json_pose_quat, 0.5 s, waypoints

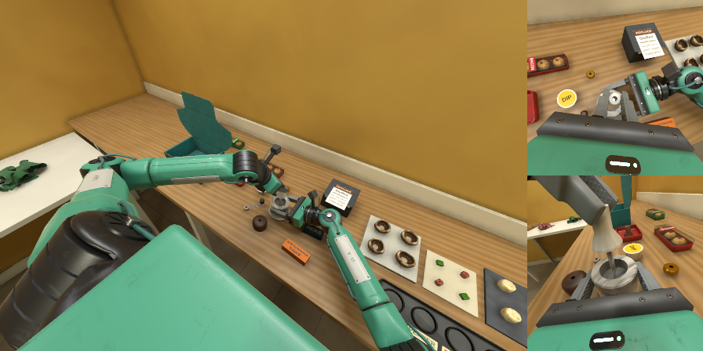R 544 289 58, -2 97 -25, 100 2 0, 73. L 545 283 162, 59 -26 -76, -40 -92 0, 21. Base. Head 37 44. Camera 122 52 689, 57 42 -70, 60 -80 0
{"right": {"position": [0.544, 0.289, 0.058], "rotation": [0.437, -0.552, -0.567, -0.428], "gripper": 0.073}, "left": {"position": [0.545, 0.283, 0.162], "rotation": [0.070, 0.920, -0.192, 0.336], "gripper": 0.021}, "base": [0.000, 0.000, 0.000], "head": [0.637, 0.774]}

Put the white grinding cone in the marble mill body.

{"right": {"position": [0.544, 0.288, 0.059], "rotation": [0.438, -0.551, -0.566, -0.429], "gripper": 0.065}, "left": {"position": [0.544, 0.283, 0.149], "gripper": 0.013}}
